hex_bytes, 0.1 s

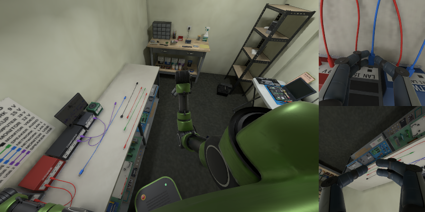R 126 555 582, -22 96 20, -68 0 -73, 16, tips 0 -17 130, 12 16 131, -12 16 131. L -713 847 -78, -6 100 7, -19 6 -98, 10, tips 0 13 145, 12 -13 147, -12 -14 146. Base. Head -24 50. Camera 1756, 0 77 64, 100 0 0

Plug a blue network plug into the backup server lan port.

800800800800800800DFB8008008008008008008008008007F9803801800800800FFF800800800800800800800800800800800800800800
